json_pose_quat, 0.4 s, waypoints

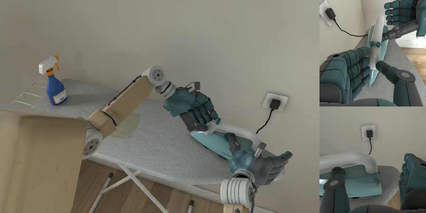R 604 -393 970, 91 -23 -35, -27 -96 -7, 156, tips 0 -97 180, 43 93 184, 14 93 184, -14 93 184, -43 93 184. L 662 -186 988, 3 -77 -64, -100 -4 0, 15, tips 0 22 179, 43 -19 183, 14 -19 183, -14 -19 183, -43 -19 183. Camera -21 -228 1702, 69 22 -69, 33 -94 2
{"right": {"position": [0.604, -0.393, 0.970], "rotation": [0.048, 0.811, -0.134, 0.567], "gripper": 0.156, "thumb": [0.000, -0.097, 0.180], "index": [0.043, 0.093, 0.184], "middle": [0.014, 0.093, 0.184], "ring": [-0.014, 0.093, 0.184], "little": [-0.043, 0.093, 0.184]}, "left": {"position": [0.662, -0.186, 0.988], "rotation": [0.296, 0.654, -0.626, 0.305], "gripper": 0.015, "thumb": [0.000, 0.022, 0.179], "index": [0.043, -0.019, 0.183], "middle": [0.014, -0.019, 0.183], "ring": [-0.014, -0.019, 0.183], "little": [-0.043, -0.019, 0.183]}}

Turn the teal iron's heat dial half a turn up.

{"right": {"position": [0.597, -0.377, 0.958], "rotation": [0.058, 0.816, -0.130, 0.560], "thumb": [0.000, -0.097, 0.181]}, "left": {"position": [0.662, -0.187, 0.987], "gripper": 0.012, "thumb": [0.000, 0.020, 0.179], "index": [0.043, -0.018, 0.183], "middle": [0.014, -0.018, 0.183], "ring": [-0.014, -0.018, 0.183], "little": [-0.043, -0.018, 0.183]}}
